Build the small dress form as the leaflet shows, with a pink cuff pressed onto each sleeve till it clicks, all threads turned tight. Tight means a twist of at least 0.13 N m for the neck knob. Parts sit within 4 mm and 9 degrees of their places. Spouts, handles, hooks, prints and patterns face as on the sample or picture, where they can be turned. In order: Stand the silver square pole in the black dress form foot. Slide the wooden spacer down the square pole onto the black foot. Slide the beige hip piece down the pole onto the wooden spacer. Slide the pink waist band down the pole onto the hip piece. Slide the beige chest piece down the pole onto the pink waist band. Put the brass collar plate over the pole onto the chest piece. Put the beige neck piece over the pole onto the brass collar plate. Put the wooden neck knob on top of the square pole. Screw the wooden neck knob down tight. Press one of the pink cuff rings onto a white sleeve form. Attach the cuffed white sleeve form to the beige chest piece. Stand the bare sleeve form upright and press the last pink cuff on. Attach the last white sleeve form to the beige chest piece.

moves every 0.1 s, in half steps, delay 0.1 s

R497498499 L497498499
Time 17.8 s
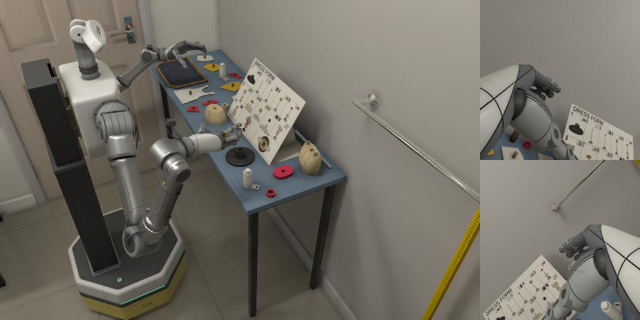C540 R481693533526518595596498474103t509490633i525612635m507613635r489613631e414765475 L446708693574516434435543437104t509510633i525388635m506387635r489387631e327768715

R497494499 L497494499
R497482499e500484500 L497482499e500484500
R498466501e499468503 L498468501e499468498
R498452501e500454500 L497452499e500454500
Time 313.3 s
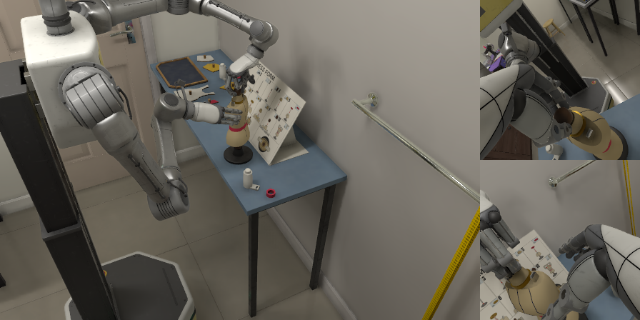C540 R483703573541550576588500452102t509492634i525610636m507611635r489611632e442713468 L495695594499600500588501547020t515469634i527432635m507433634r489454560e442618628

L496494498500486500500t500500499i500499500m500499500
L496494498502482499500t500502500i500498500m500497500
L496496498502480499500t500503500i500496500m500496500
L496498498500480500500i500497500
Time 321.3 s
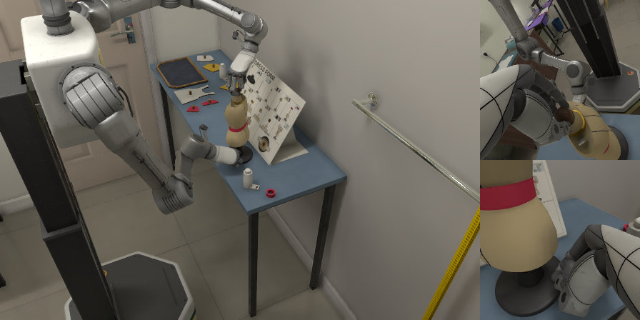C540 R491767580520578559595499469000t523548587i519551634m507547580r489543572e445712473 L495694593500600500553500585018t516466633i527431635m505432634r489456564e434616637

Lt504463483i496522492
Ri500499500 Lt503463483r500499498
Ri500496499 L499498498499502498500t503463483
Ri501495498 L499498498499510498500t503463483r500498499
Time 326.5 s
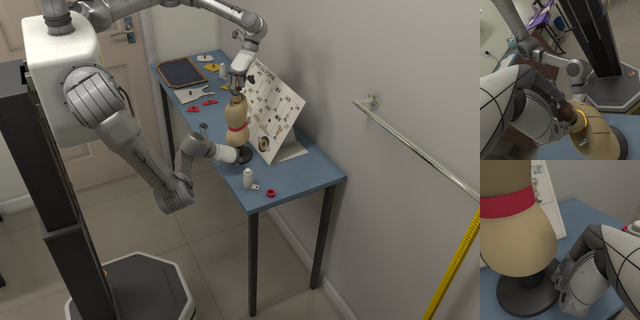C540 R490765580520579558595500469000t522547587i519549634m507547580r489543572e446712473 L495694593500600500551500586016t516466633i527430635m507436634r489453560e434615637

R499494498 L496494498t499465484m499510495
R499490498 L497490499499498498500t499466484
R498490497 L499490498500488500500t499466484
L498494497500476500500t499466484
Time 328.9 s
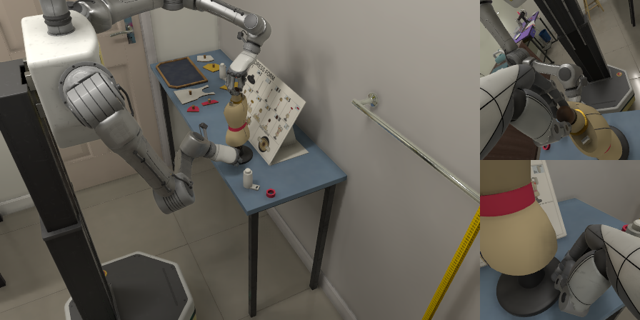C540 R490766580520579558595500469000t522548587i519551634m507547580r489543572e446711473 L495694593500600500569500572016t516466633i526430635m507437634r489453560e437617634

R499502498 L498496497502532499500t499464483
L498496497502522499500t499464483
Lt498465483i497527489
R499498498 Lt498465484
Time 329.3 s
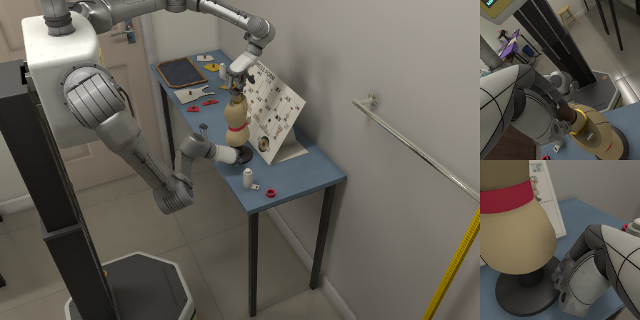C540 R490766580520579558595500469000t522548587i519551634m507547580r489543572e446712473 L495694593500600500580500560016t516465633i525429636m506437634r489453560e440617631

Lt498466484i496526489m500508496
Lt497467485i493525490m500507497
Lt497474490i494520493m500505498
R499500498 Lt498490497i498508498m500502499
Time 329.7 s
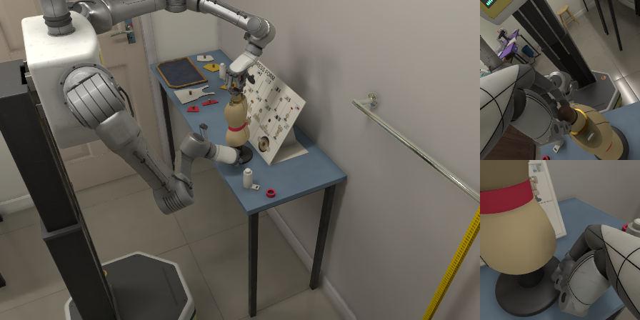C540 R490766580520579558595500469000t522548587i519551634m507547580r489543572e446712473 L495694593501600500580500561016t516465633i528430635m507437634r489453560e440617631

R499502498 L497498499500498500500t500501500i502500500m500499500
R497502499 L497498502500486500500
R497504499 L496498505500472500500i501499500m500499500
R497504499i499501500 L496498505500468500500t500500499m500499500e486494515
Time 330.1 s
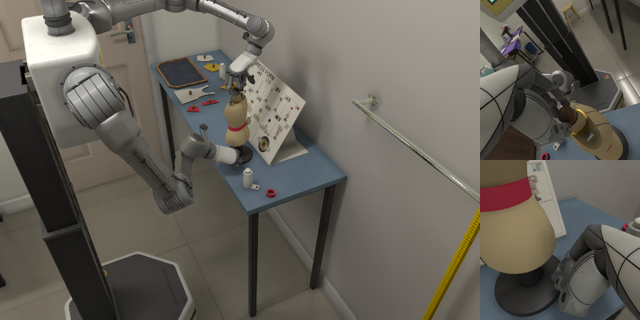C540 R490767580520579559595500469000t522548587i519551634m507547580r489543572e446712473 L495694594500600500575500566019t516468634i530429636m507436634r489453560e439617632

R497506499 L497498502500470500500t500501500i500498500m500497500
L497498499500482500500t499504500i499496499m500493500r500501503
R498506497i499503501 Lt499505501i497497500m500494501r500501505
Lt499503501i497499500m500495501r500501506
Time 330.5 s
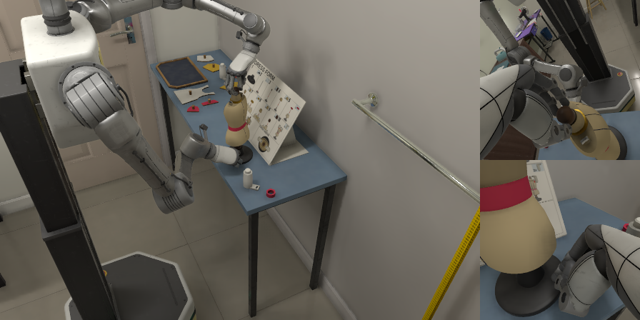C540 R491767580520578559595499469000t522547587i519550634m507547580r489543572e445711474 L495694594500600500563500578026t515470633i529425635m507430634r489454562e436616635

Lt500499501i497502500m500500501r500503508
Lt501495500i498505500m500504500
L499498498t501494500i499508500
Lt501495500i500505500m500505500
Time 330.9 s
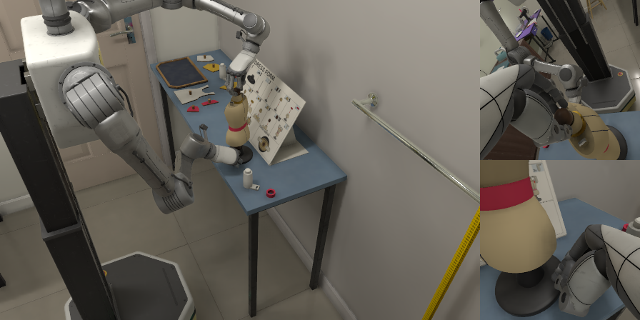C540 R490767580520578559595499469000t522548587i519551634m507547580r489543572e445712474 L495694594500600500563500578024t515470634i525428635m507430635r489457571e436616635

Lt500499500i500501500m500501500
Ri499503501 Lt501485495i499506498m499506497r500500499
Lt503469488i498513495m499513493r500500497
Lt505459480i497520492m499520490
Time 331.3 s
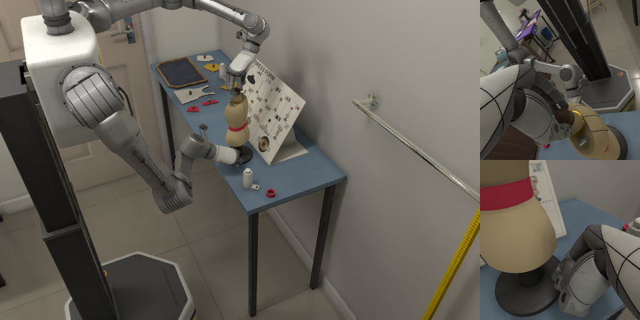C540 R490767580520578559595499469000t522548587i519551634m507547580r489543572e445712474 L495694594500600500563500578020t516468634i526431635m507431635r489457570e436616635

Lt505461481m499519491r500500497
Lt504462482i497521492r500500497
Lt504462482m499519491r500500497
Lt504462482r500499497
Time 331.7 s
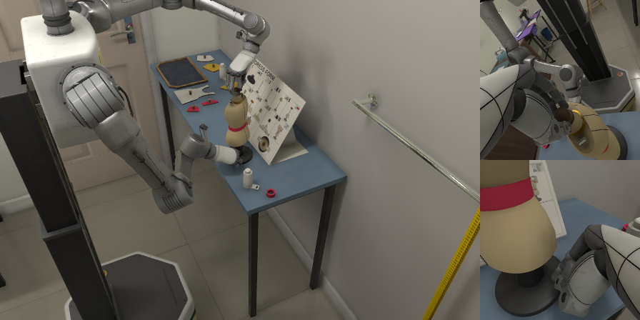C540 R490767580520578559595499469000t522548587i519551634m507547580r489543572e445712474 L495694594500600500563500578018t516466634i526431635m505432634r489457566e436616635

Ri499504501 Lt504462482r500499497
Lt504462482r500499497
Lt504462482
Lt504462482r500499498
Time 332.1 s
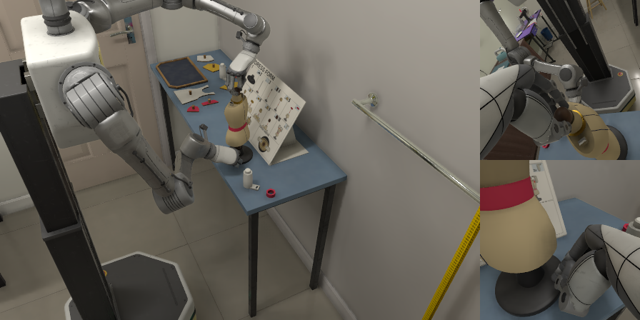C540 R491767580520578559595499469000t522548587i519551634m507547580r489543572e445712474 L495694594500600500563500578018t516466634i526431635m505432634r489456562e436616635

Ri499505502 L499498498t504462482
L499500498t504462482r500498499
L499500498502510499500t504462482
Ri499503501 L499500498502522499500t504462482
Ri499505501 L499500498500530500500t503462482
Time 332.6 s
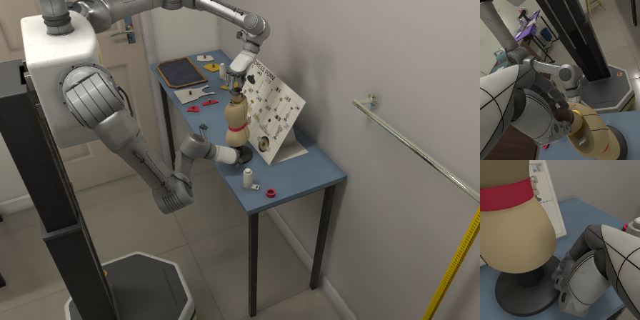C540 R490767580520578559595499469000t522548587i519552635m507547580r489543572e445712474 L495695594501600500567500574018t516466634i526431635m505432634r489453560e437617634

Ri499504501 L498500497500532500500t503462482
Ri499504501 L498500497500532500500t503462482
Ri499506502 L499500498502530499500t503462482m501518492
L499500498502530499500t503462482e521498476
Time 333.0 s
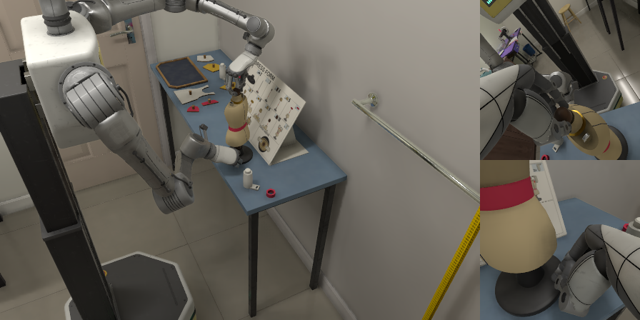C540 R490767580520578559595499469000t522548587i519551634m507547580r489543572e445712474 L495695594500600499580500560018t516466634i526431635m505433634r489453560e439618631

L497500499502530499500t503462482
L497500499501522502500t503462482
Lt503462482m499517492
Ri498505501 Lt503462482
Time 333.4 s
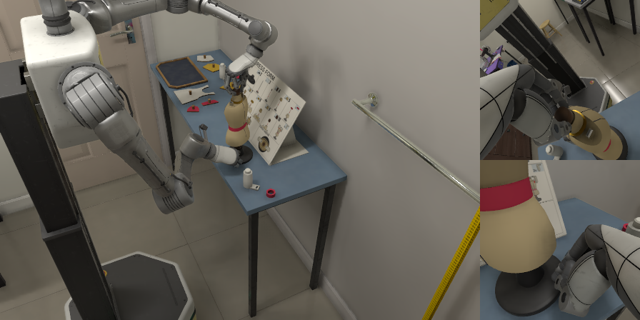C540 R490767580520578559595499469000t522548587i519551634m507547580r489543572e445711474 L495695594500600500590500544018t516466634i526431635m507433634r489453560e442618628

Lt503462482i496522492
Ri499504501 Lt503462482
L497500499500512500500t503462482
L499500498499524498500t503462482
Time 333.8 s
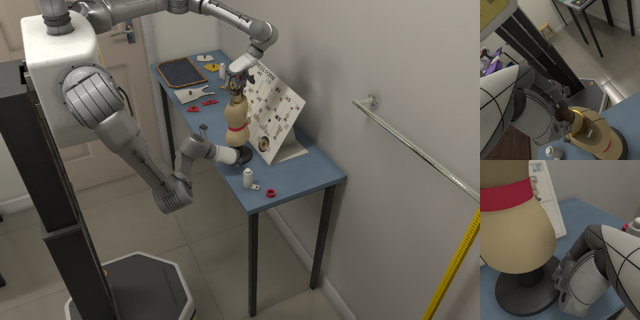C540 R490767580520578559595499469000t522548587i519552634m507547580r489543572e445711474 L495695594500600500590500543018t516466634i525430635m506433634r489453560e442618628

L501500497501530497500t503462482
L499500498502530499500t502462482
Ri499503501 L499498498500520500500t502463482m500515493
Lt502463483m500513494
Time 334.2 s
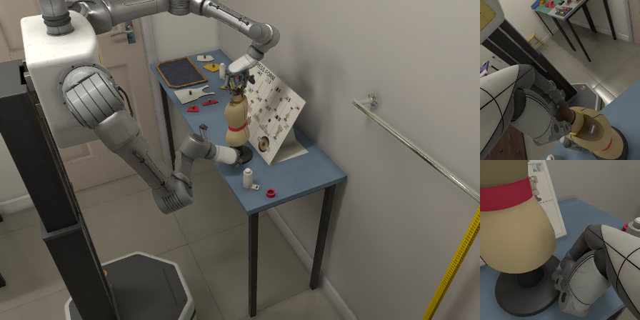C540 R490767580520578559595499469000t522548587i519552634m507547580r489543572e445711474 L495695593500600500597500525017t516466634i525430635m506435634r489453560e444618625

Lt502464483
L498498501502502499500t502464483
Ri499502501 Lt501471488i498519493m499510495
Lt500488496i499507498m500504498
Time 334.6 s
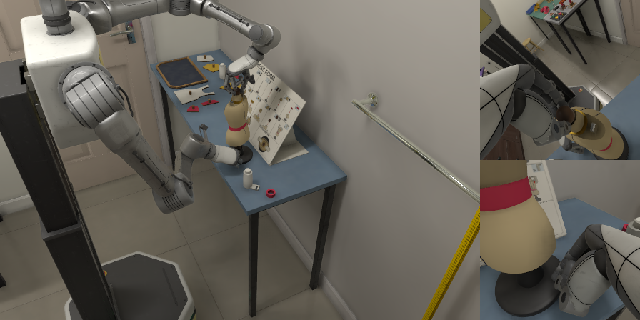C540 R490767580520578559595499469000t522548587i519552634m507547580r489543572e445711474 L495695593500600500597500524017t516465634i525429636m507435634r489453560e445618625

Lt500501500i499500500m500499500
Ri499504501 L497500499i499500500
Li500499500m500499500
Lt500500499m500499500
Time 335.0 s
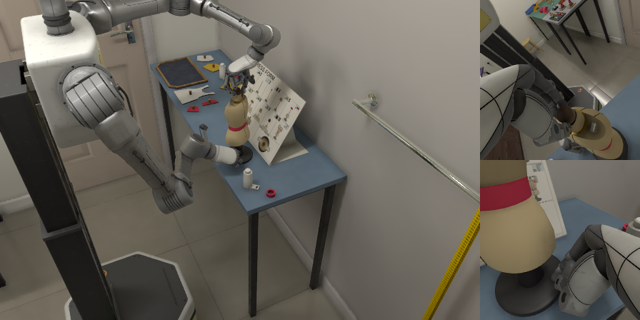C540 R490767580520578559595499469000t522548587i519550634m507547580r489543572e445711474 L495695594500600500597500523021t516468634i525427636m507434634r489453560e444618625

Ri499506501 Lt500502500i500498500m500497500
Lt499507500i500495500m501492501r500501503
Lm500492501r500502506
Ri498507502 Lt499503501i501498500r500503507
L499496498t500501500r500502506
